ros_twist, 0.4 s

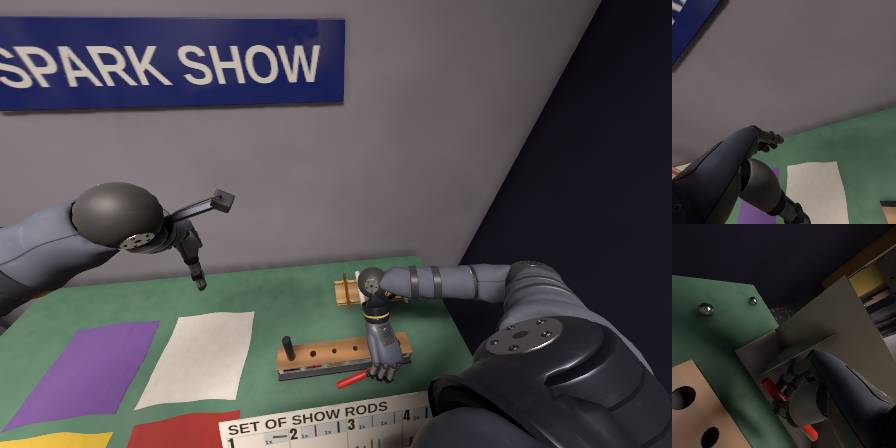R 242 -241 915, -5 22 -97, -99 11 7, 10, tips 15 33 125, 22 60 127, 4 57 126, -13 50 122, -28 52 109. L 518 48 1204, 0 0 -100, -100 0 0, 96, tips 15 12 123, 21 -106 124, 4 -106 125, -13 -107 122, -28 -104 102. Base. Head -30 40. Camera 124 -43 1552, 66 -39 -64, -50 -86 0

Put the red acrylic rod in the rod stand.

right_twist: {linear: {x: 0.007, y: 0.055, z: 0.014}, angular: {x: -0.01, y: 0.21, z: -0.67}}
right_gripper: {position: 0.000}
right_thumb: {thumb_x: 0.000, thumb_y: 0.000, thumb_z: 0.000}
right_index: {index_x: 0.000, index_y: 0.000, index_z: 0.000}
right_middle: {middle_x: 0.000, middle_y: 0.000, middle_z: 0.000}
right_ring: {ring_x: 0.000, ring_y: 0.000, ring_z: 0.000}
right_little: {little_x: 0.000, little_y: 0.000, little_z: 0.000}
left_twist: {linear: {x: 0.000, y: 0.000, z: 0.000}, angular: {x: 0.00, y: 0.00, z: 0.00}}
left_gripper: {position: 0.096}
left_thumb: {thumb_x: 0.000, thumb_y: 0.000, thumb_z: 0.000}
left_index: {index_x: 0.000, index_y: 0.000, index_z: 0.000}
left_middle: {middle_x: 0.000, middle_y: 0.000, middle_z: 0.000}
left_ring: {ring_x: 0.000, ring_y: 0.000, ring_z: 0.000}
left_little: {little_x: 0.000, little_y: 0.000, little_z: 0.000}
cmd_vel: {linear: {x: 0.000, y: 0.000}, angular: {z: 0.000}}
head: {pan: 0.00, tilt: 0.00}
